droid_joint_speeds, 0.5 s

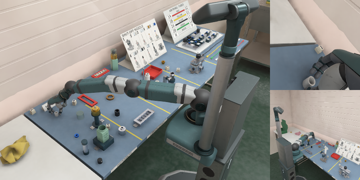R joints -25 82 24 34 0, 799 355 26, 6 3 -100, 91 41 6, 32, tips 15 23 124, 24 70 125, 6 70 125. Torso joints 609. Base. Camera -285 953 1058, 50 -63 -60, -78 -62 0

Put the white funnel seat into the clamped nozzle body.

[0.00, 0.00, 0.00, 0.00, 0.00, 0.78, 0.000, 0.013, 0.000, 0.000, -0.010, 0.000, 0.000, -0.009, 0.001, 0.000, 0.000, 0.000, 0.000]
